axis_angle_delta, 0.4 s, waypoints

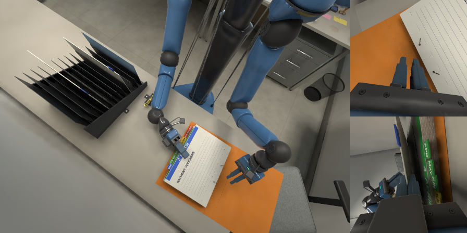R 522 278 53, 12 98 -13, 3 -13 -99, 6. L 457 486 81, 54 -1 -84, -34 -92 -20, 13. Base. Camera 681 260 760, -34 -19 -92, -69 71 11

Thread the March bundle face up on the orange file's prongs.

right position: 0.0 0.0 0.0; gripper: 2.2
left position: 0.0 0.0 0.0
base: 0.0 0.0 0.0
